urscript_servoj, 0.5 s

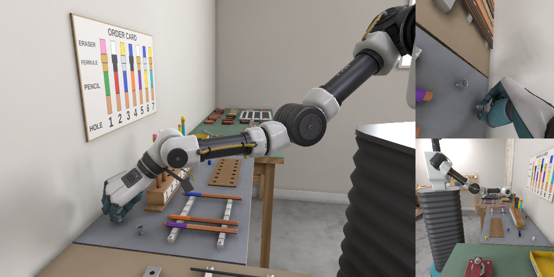R joints 45 -4 42 -3 -39 -45, 710 -214 901, 33 -42 -85, 79 61 0, 3, tips 15 33 125, 15 59 127, 6 43 74, -10 40 66, -21 39 60. Torso joints 439. Base. Camera 612 414 1254, -20 -95 -26, -98 21 -1
servoj([0.7919, -0.0682, 0.7271, -0.0596, -0.6879, -0.7933])
rq_move(248)
set_thumb([0.015, 0.033, 0.125])
set_index([0.015, 0.059, 0.127])
set_middle([0.006, 0.043, 0.074])
set_ring([-0.010, 0.040, 0.066])
set_little([-0.021, 0.039, 0.060])
set_torso([0.439])
set_base([0.000, 0.000, 0.0000])

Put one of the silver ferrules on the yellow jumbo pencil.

servoj([0.7752, -0.0692, 0.8509, -0.0753, -0.7975, -0.7782])
rq_move(255)
set_thumb([0.015, 0.036, 0.124])
set_index([0.016, 0.056, 0.124])
set_middle([0.006, 0.043, 0.071])
set_ring([-0.010, 0.040, 0.064])
set_little([-0.021, 0.039, 0.057])
set_base([0.000, 0.000, 0.0003])
